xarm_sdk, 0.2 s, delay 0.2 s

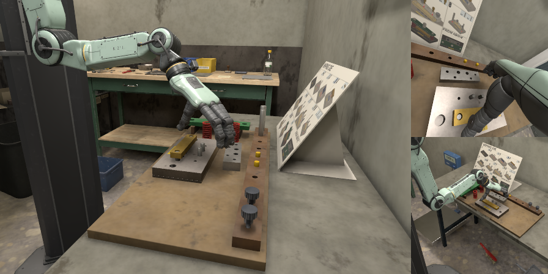R 445 382 87, 1 0 -100, 92 38 0, 115, tips 19 -32 136, 27 143 136, 5 145 136, -16 146 132. Base. Camera 1065 107 321, -86 39 -33, 41 91 2
arm.set_servo_cartesian([444.9, 382.3, 86.7, 179.7, 0.1, 112.3])
arm.set_gripper_position(850)
arm.move_thumb(19.2, -31.6, 135.8)
arm.move_index(27.1, 143.3, 136.0)
arm.move_middle(5.2, 145.3, 135.6)
arm.move_ring(-16.2, 146.3, 131.7)
base.move(0.0, 0.0, 0.0)

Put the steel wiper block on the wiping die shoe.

arm.set_servo_cartesian([455.2, 410.8, 80.3, 179.8, 0.1, 94.7])
arm.move_thumb(19.2, -32.9, 135.1)
arm.move_index(27.1, 143.3, 136.5)
arm.move_middle(5.2, 144.8, 137.2)
arm.move_ring(-16.2, 146.2, 131.8)
base.move(0.1, 0.0, 0.0)
